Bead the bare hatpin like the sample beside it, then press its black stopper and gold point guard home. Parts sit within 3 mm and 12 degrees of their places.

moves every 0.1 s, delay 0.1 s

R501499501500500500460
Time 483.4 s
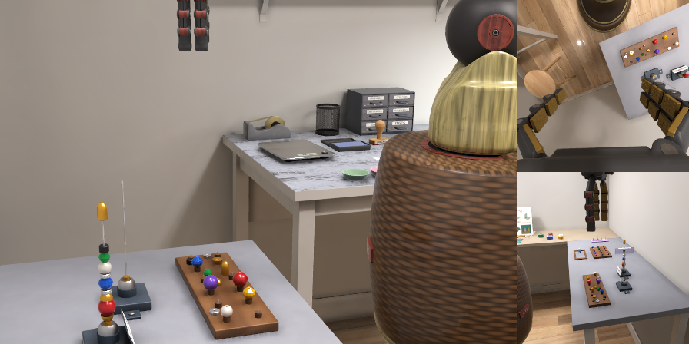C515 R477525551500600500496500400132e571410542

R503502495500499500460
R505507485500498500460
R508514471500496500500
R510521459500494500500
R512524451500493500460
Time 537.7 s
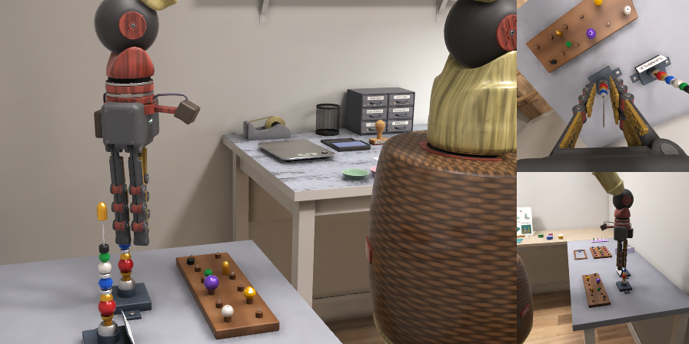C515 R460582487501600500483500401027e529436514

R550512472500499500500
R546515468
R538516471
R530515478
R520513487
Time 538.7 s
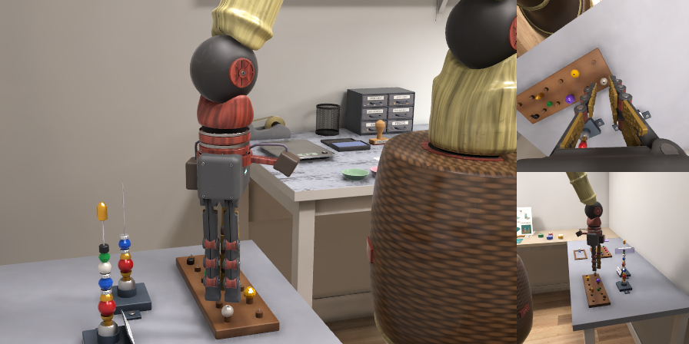C515 R492594468500600500485500401023e539436501

hold
R501506500500501500500
R503513500500502500500
R503516500
R502512500
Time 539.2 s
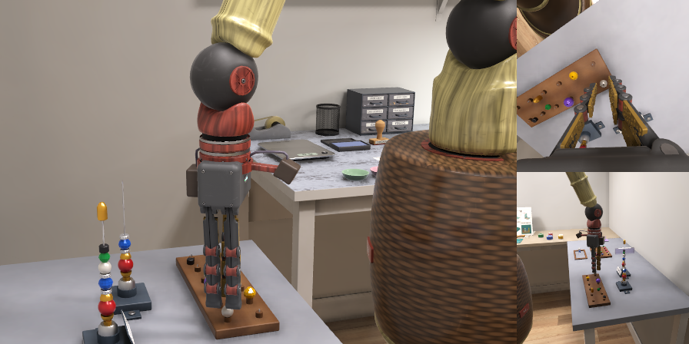C515 R492596467500600500484500401023e537439500

R501506501
hold
hold
R501498501499500500487
hold
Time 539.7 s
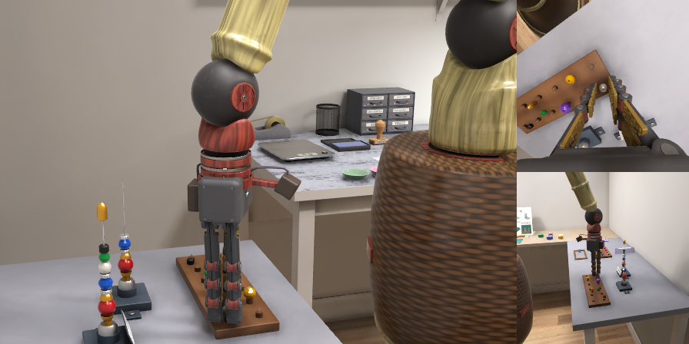C515 R492601467500600500483500401023e536441499

hold
hold
hold
R501498501500500500494
hold
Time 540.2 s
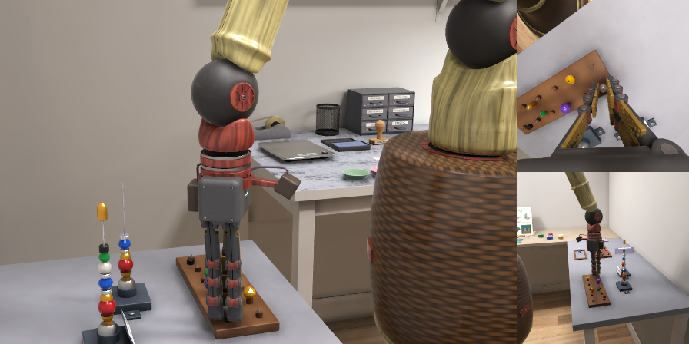C515 R492601467501600500483500401014e536441499

hold
R501487501500500501504
R499473502
R491459506500500500500
R482452512
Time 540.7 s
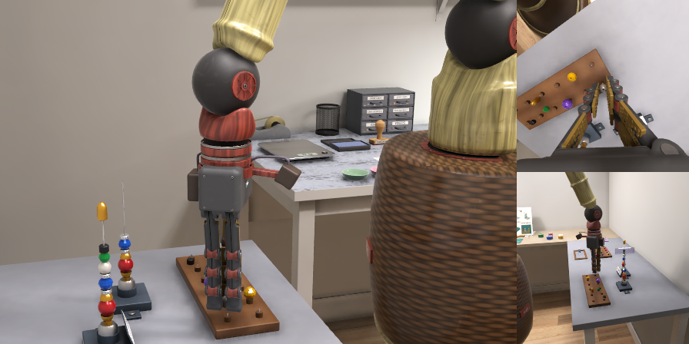C515 R492598467500600500483500401013e538437501

R473449516
R469449517
R468450518
R467451519
R465455521
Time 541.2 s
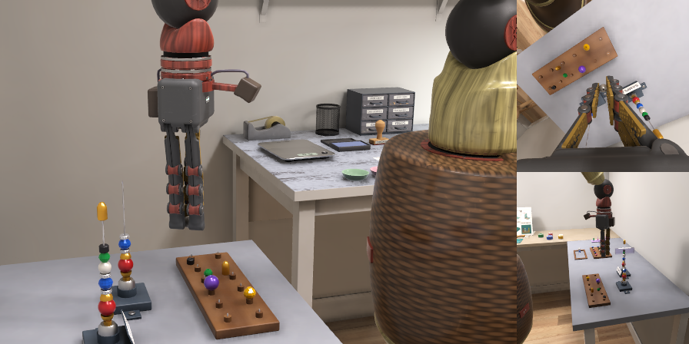C515 R480572474500600499483499401013e544427512

R462463522
R463478522
R467491519
R476499514
R485502510
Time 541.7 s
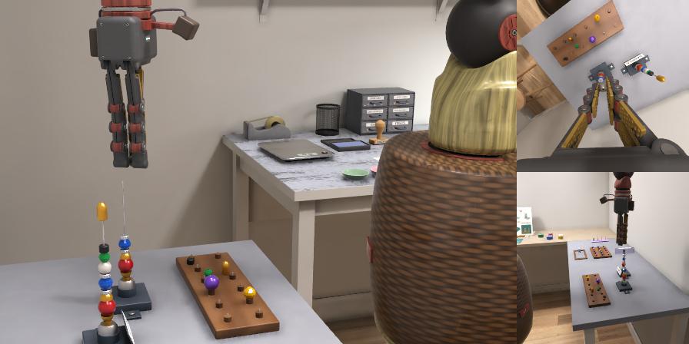C515 R458554486501600499483500401013e539426518

R494501505
hold
hold
hold
R503503501
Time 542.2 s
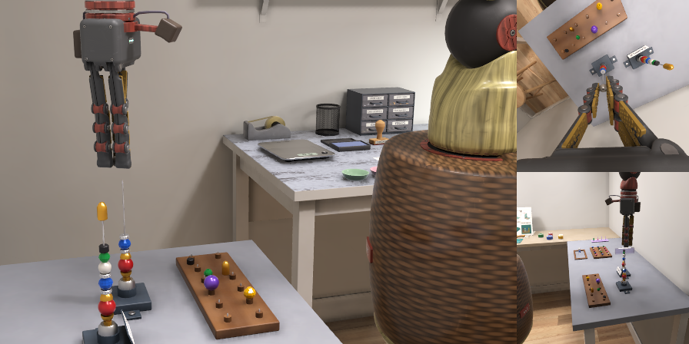C515 R454555488500600500483500401013e536427519

R505508501
R505509501
R503506501
R502505501
R501505501
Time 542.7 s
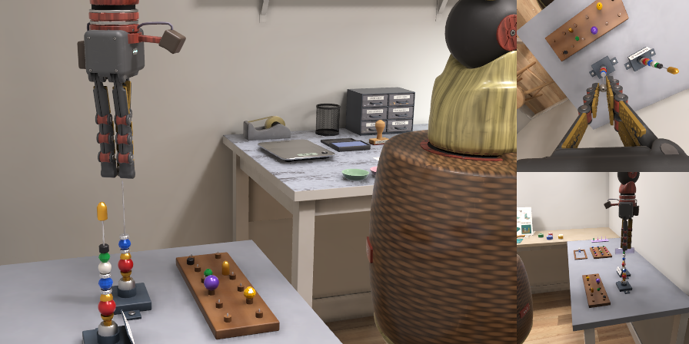C515 R455559488500600500483500401013e536428518

R501503501
hold
hold
hold
R501510501
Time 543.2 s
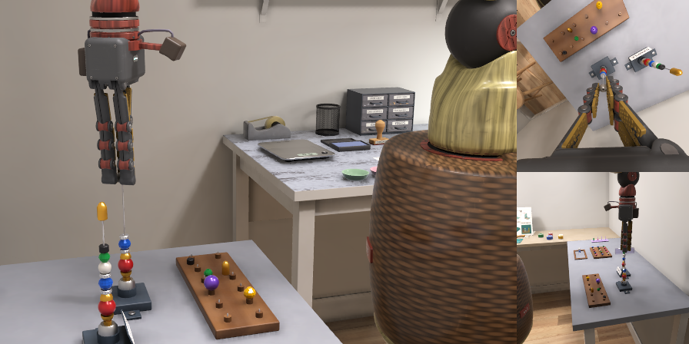C515 R455561488500600500483500401013e535429518

R501523501
R501534501
R501535501
R501528502
R501517502500499501510
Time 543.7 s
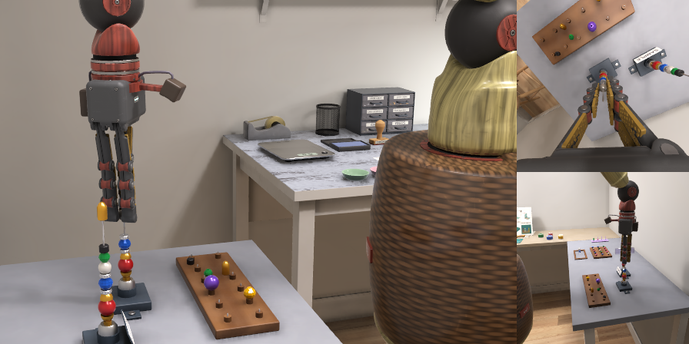C515 R455576488501600500483500401013e529435516

R501507501
hold
R501498501
hold
hold
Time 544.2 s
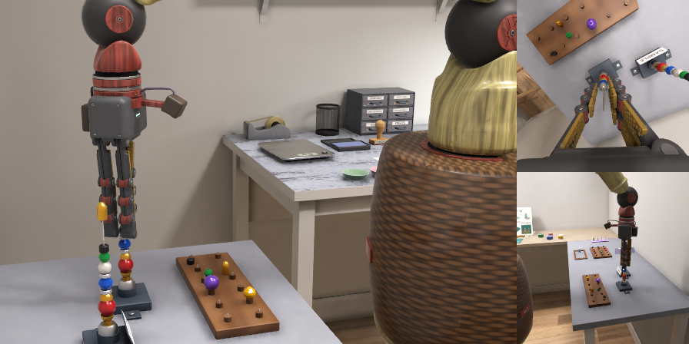C515 R455580488500600500484500401021e527437515

hold
hold
R513498499
R526499498500503500500
R540501499500513500500
R545502502500526500495
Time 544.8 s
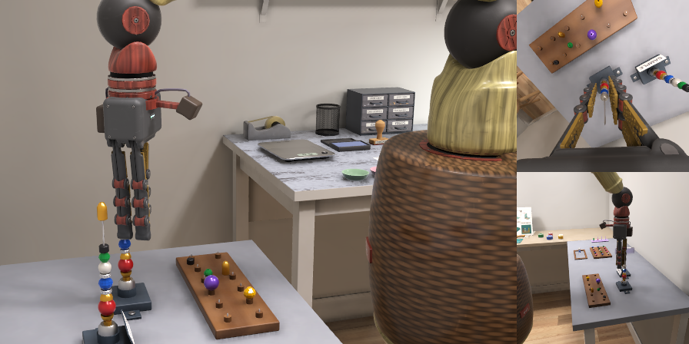C515 R462580487500600500480500402023e530435515

R538505508500538500500
R525507513500545500500
R516509515500549499500
R512508515500550500500
R511508516500549500500
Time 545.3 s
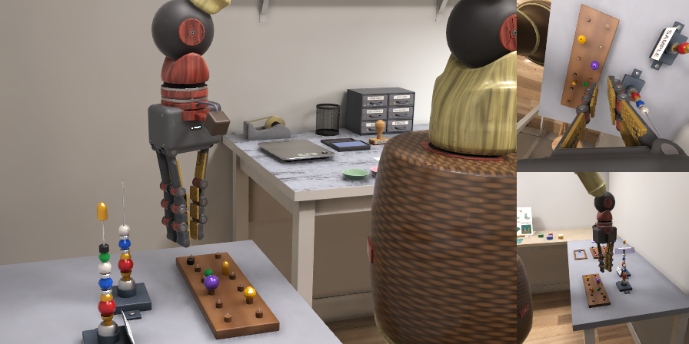C515 R478584492500600500417500444018e537432517

R511507516500549500500
R511508516500549500500
R509508515500547501500
R508509513500540500500
R507508510500533500500
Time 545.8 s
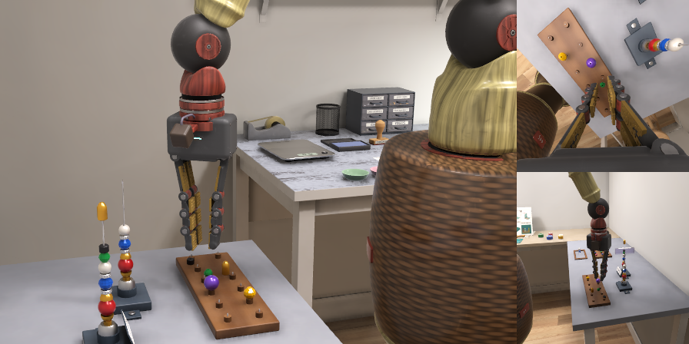C515 R483590500500600500405500530018e537432520

R505509508501523500500
R503508505501514500500
R502504503500507500500
hold
hold
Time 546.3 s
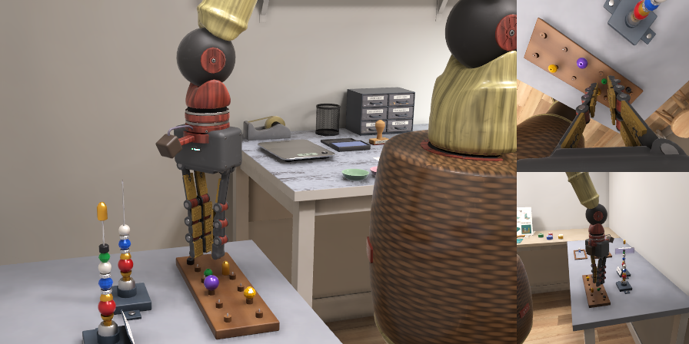C515 R484594503500600500419500558018e535434520

hold
R500508501500498500500
R499518501500496500500
R499521501
R500516500
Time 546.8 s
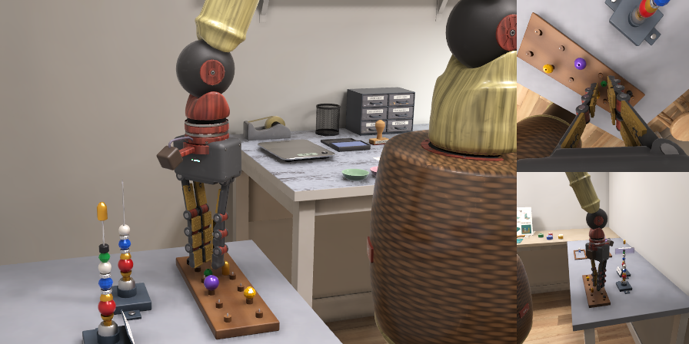C515 R484599503501600500417501555018e532437520

R502508501
R502501501
hold
R501498501500500501490
hold
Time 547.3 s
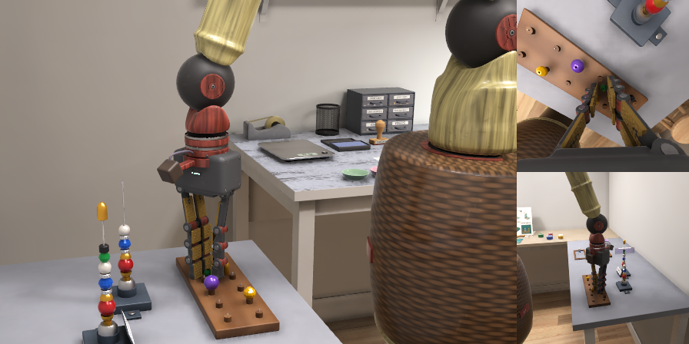C515 R484603503500600500417500555018e529440519

R501499500500500500500
hold
R500498501
hold
R501498501
